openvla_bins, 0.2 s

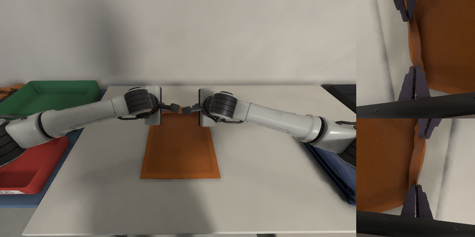R 77 -44 630, -16 -5 99, 0 -100 -5, 4. L -62 -45 625, 15 -1 99, 0 100 1, 4. Base. Head 0 46. Camera 1285, 0 -70 -72

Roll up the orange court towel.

128 134 126 138 128 128 0 128 133 125 134 128 128 0 128 128 128 128 128
